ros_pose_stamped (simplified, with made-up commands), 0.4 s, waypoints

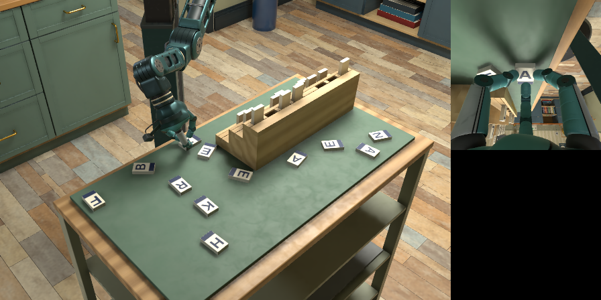R 6 -527 892, 30 30 -91, -29 93 21, 21, tips 0 -23 152, 20 12 153, -9 5 147. Base. Camera 135 -1668 1776, -1 78 -63, 100 1 0
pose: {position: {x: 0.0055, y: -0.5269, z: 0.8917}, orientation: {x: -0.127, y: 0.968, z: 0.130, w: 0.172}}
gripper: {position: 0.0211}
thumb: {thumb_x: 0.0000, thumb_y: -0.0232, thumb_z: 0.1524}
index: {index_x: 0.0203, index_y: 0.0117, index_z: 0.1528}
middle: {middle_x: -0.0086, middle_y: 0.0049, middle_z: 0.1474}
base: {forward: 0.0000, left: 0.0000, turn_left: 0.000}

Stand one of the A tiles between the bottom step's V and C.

pose: {position: {x: 0.0188, y: -0.5220, z: 0.9344}, orientation: {x: -0.178, y: 0.965, z: 0.082, w: 0.173}}
gripper: {position: 0.0041}
thumb: {thumb_x: 0.0000, thumb_y: -0.0107, thumb_z: 0.1468}
index: {index_x: 0.0028, index_y: 0.0014, index_z: 0.1437}
middle: {middle_x: -0.0056, middle_y: 0.0029, middle_z: 0.1454}
base: {forward: 0.0000, left: 0.0000, turn_left: -0.001}
